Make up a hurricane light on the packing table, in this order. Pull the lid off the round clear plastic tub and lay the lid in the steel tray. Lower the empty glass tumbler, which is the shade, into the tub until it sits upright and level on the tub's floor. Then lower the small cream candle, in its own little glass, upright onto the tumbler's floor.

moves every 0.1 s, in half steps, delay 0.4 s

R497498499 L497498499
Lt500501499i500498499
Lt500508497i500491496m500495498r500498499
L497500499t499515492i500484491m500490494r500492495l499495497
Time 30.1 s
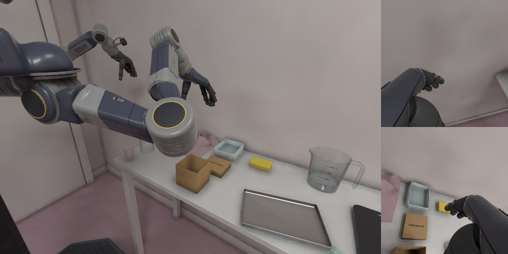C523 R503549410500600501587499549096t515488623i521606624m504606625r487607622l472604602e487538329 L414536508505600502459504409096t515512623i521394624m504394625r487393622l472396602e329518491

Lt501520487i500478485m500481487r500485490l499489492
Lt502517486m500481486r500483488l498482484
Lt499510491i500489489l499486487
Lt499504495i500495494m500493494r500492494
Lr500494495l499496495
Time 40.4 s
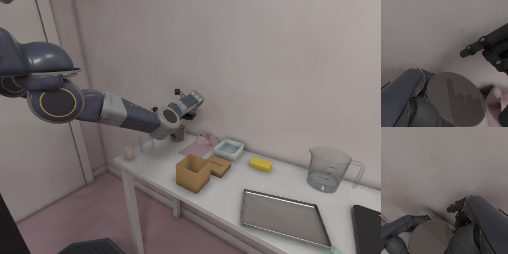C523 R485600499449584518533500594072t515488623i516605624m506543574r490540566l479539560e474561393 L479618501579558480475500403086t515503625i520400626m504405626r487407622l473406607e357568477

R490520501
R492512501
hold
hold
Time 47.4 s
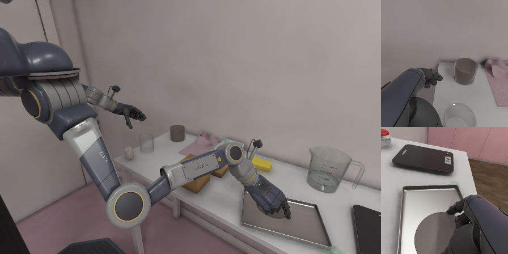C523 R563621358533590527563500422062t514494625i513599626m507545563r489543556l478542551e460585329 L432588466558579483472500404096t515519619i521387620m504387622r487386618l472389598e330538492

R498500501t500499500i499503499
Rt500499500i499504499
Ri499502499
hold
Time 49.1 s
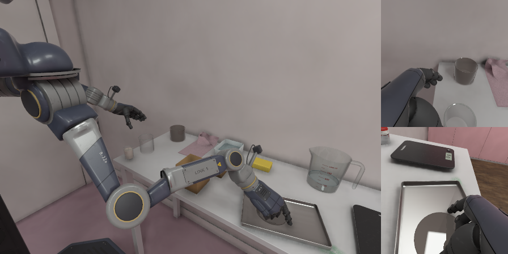C523 R564625358533590527563500422068t514491624i513604624m507545563r489543556l478542551e459586329 L432588467558579483472500404096t515519619i521387620m504387622r487386618l472389598e330538492

Lt500493503i496506502m502552458r502565456l507569481
Lt500495502m502526465r503541449l506554458
Rt499500500 Lm501508479r501512466l503524459
Lm501502490r501501487l500503478
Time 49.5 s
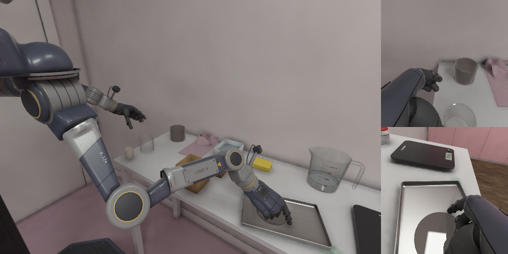C523 R564625358533590527563500422068t514491624i513604624m507545563r489543556l478542551e459586329 L432588467558579483472500404096t515518620i519390622m504417620r487405620l472397602e330538492

Ll501500496
Lm500500498r500500498l501500498
Ll501500498
hold
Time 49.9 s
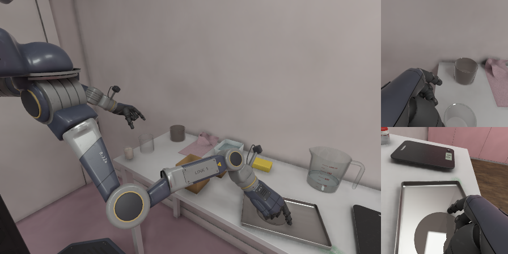C523 R564625358533590527563500422068t514491624i513604624m507545563r489543556l478542551e459586329 L432588467558579483472500404071t515512623i516394623m506456578r490460569l478461565e330538492

Rt500499500
Ll500500499
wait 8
Rt500501500
hold
hold
hold
hold
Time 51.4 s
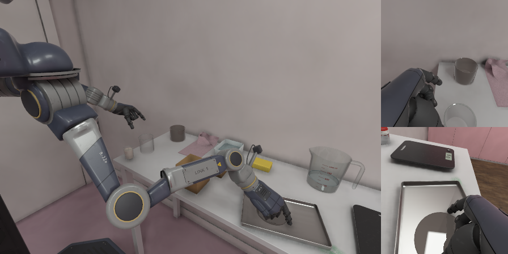C523 R564625358533590527563500422069t514490624i513604624m507545563r489543556l478542551e459586329 L432588467558579483472500404072t515512623i516394623m506456575r490460566l479461560e330538492

Rt499499499
Rt499498499
hold
Rt500500501
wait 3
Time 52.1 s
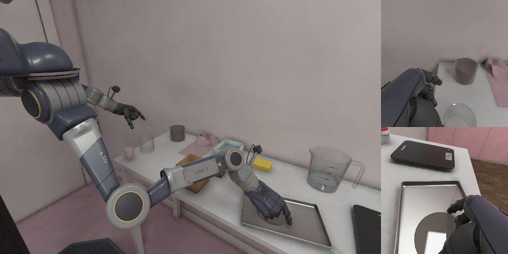C523 R564625358533590527563500422069t513490623i513604624m507545563r489543556l478542551e459586329 L432588467558579483472500404072t515512623i516394623m506456575r490460566l479461560e330538492

Rt500501500
hold
hold
Rt501501501
hold
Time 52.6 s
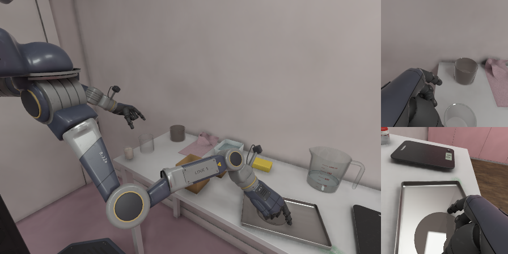C523 R564625358533590527563500422069t513490624i513604624m507545563r489543556l478542551e459586329 L432588467558579483472500404072t515512623i516394623m506456575r490460566l479461560e330538492

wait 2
R497496499t499500500 L499502498t500498501i500502501
R496484499 L503516497t500491502i499510503
R495468498m500500501 L509534495499500503500t500482504i500520504m500500498r500499498l500499498
R492452494t500498499i501501500m500499505r500499502l500499501 L514544493t500492502i500510502m500500499r500499500l500500499e524526496
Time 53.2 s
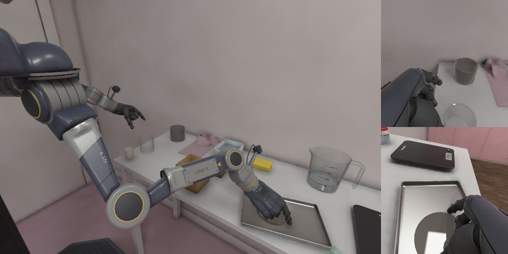C523 R564625358533590527563500422068t515491624i513604624m507545563r489543556l478542551e459586329 L432588467558579483472500404072t515512623i516394623m506456575r490460566l479461560e330538492

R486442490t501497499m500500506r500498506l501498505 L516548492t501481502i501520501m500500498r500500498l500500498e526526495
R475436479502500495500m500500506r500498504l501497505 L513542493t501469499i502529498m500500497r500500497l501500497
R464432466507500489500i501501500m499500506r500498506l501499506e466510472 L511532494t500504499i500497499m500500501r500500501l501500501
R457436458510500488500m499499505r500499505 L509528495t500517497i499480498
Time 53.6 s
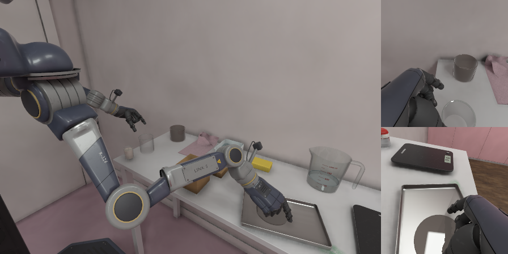C523 R563620358533590527563500422068t514491624i513604624m507545563r489543556l478542551e460586328 L434593466557580483472500404053t515501626i515408627m506456574r490460565l478461559e332541491

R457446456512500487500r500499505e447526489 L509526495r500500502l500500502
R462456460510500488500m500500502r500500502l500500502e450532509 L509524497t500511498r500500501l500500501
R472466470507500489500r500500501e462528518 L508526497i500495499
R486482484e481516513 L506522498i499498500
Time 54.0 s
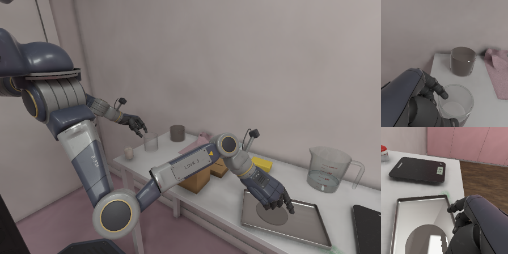C523 R558606352538588530562499422071t515489623i515606624m506544571r490541562l479539557e456586324 L437602464557580483472500404032t515486627i516422627m506456572r490460564l479461558e336547490

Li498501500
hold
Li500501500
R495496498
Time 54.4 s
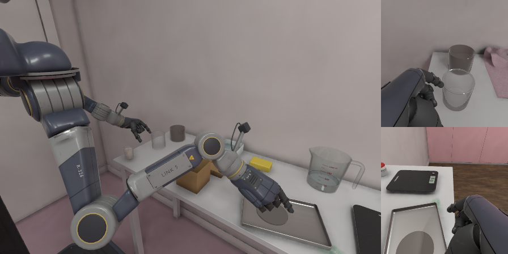C523 R551597344545582536562499422071t515488623i515606624m506544574r490540566l478539559e445592324 L439607464558580484472501404060t515504624i516401625m506456574r490460566l479461560e339550489

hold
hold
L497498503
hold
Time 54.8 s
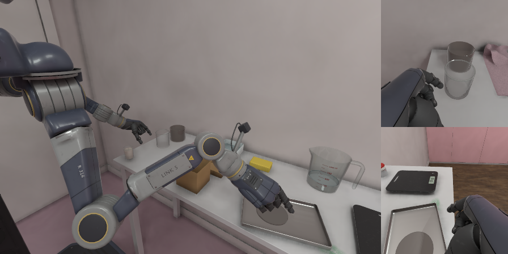C523 R551597344545582535562500422071t515488623i515606624m506544574r490540566l478539559e444593325 L440608464557580483472500404060t515504624i515402625m506456574r490460566l479461560e340551489

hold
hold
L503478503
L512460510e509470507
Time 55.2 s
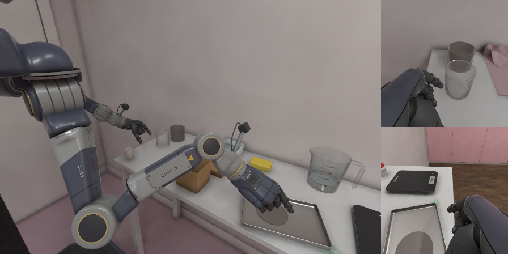C523 R551597344545582535562500422071t515488623i515606624m506544574r490540566l478539559e444593325 L440608464557580483472500404060t515504624i515402625m506456574r490460566l479461560e339551489

L527460527e515464507
L542472540e520474503
L550486550e525484499
L550498550e526492497
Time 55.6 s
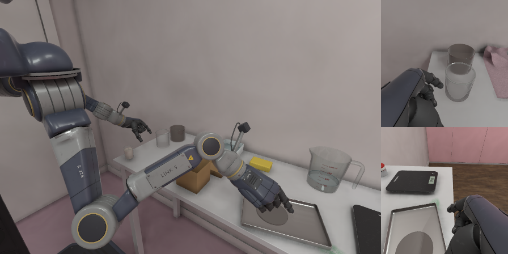C523 R551597344545582535562500422071t515488623i515606624m506544574r490540566l478539559e444593325 L440604465557580483472499404060t515504624i515402625m506456574r490460566l479461560e339550489

L542506540e526500495
L534510528501500497500e523506494
L524518515e521508494
L516524503
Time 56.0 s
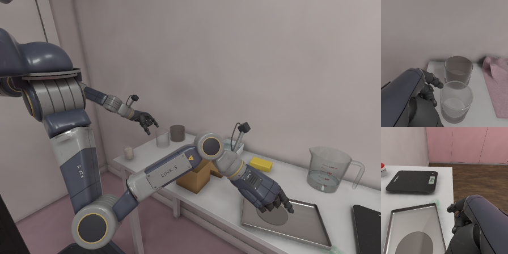C523 R551597344545582535562500422071t515488623i515606624m506544574r490540566l478539559e444593325 L450600474557580483472499404060t515504624i515402625m506456574r490460566l479461560e344544490

L511526496
L509524497
L506514498
L499504498
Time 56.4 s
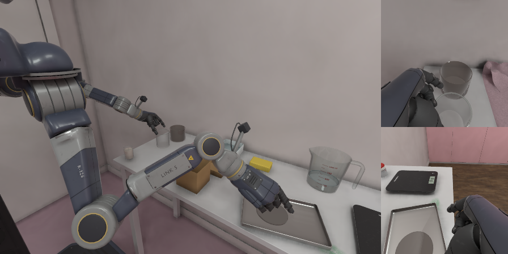C523 R551597344545582535562500422071t515488623i515606624m506544574r490540566l478539559e444593325 L458603479558580483471500404060t515504624i515402625m506456574r490460566l479461560e349544489

hold
hold
Lt500495500i500505500
Lt500488500i500512500
